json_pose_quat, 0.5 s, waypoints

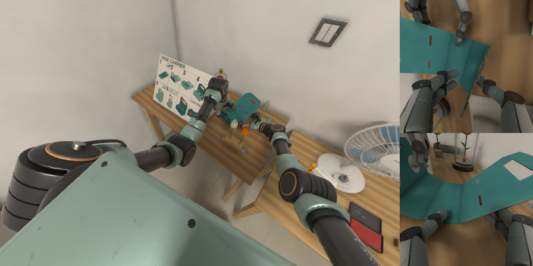R 741 60 23, 55 71 -45, 83 -53 19, 70, tips 0 -44 145, 12 43 147, -12 43 147. L 682 175 77, 38 -14 -91, -86 32 -41, 34, tips 0 27 145, 12 -23 146, -12 -25 147. Base. Head 29 54. Camera 115 35 638, 52 28 -81, 48 -88 0
{"right": {"position": [0.741, 0.060, 0.023], "rotation": [0.178, -0.719, -0.454, -0.495], "gripper": 0.070, "thumb": [0.000, -0.044, 0.145], "index": [0.012, 0.043, 0.147], "middle": [-0.012, 0.043, 0.147]}, "left": {"position": [0.682, 0.175, 0.077], "rotation": [0.119, -0.558, 0.804, -0.171], "gripper": 0.034, "thumb": [0.000, 0.027, 0.145], "index": [0.012, -0.023, 0.146], "middle": [-0.012, -0.025, 0.147]}, "base": [0.000, 0.000, 0.000], "head": [0.504, 0.940]}

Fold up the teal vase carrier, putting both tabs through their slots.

{"right": {"position": [0.739, 0.060, 0.013], "rotation": [0.166, -0.719, -0.459, -0.494], "thumb": [0.000, -0.044, 0.146], "index": [0.012, 0.042, 0.147], "middle": [-0.012, 0.042, 0.147]}, "left": {"position": [0.684, 0.175, 0.076], "rotation": [0.118, -0.560, 0.802, -0.174], "gripper": 0.051, "thumb": [0.000, 0.035, 0.145], "index": [0.012, -0.033, 0.146], "middle": [-0.012, -0.034, 0.147]}}
